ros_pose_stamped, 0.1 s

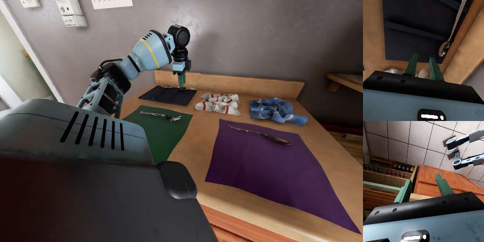R 418 -184 1005, 0 0 -100, -96 29 0, 60. L 460 660 984, 18 20 -96, 64 72 27, 30. Base. Head 66 34. Camera 193 81 1179, 34 75 -57, 91 -41 0
right_pose: {position: {x: 0.4175, y: -0.1843, z: 1.0046}, orientation: {x: 0.597, y: -0.802, z: 0.002, w: 0.002}}
right_gripper: {position: 0.0600}
left_pose: {position: {x: 0.4599, y: 0.6605, z: 0.9837}, orientation: {x: 0.354, y: 0.925, z: 0.125, w: 0.049}}
left_gripper: {position: 0.0297}
base: {forward: 0.0000, left: 0.0000, turn_left: 0.000}
head: {pan: 1.149, tilt: 0.602}

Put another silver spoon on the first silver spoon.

left_pose: {position: {x: 0.4527, y: 0.7077, z: 0.9817}, orientation: {x: 0.351, y: 0.928, z: 0.117, w: 0.044}}
left_gripper: {position: 0.0327}
base: {forward: 0.0001, left: 0.0000, turn_left: 0.000}
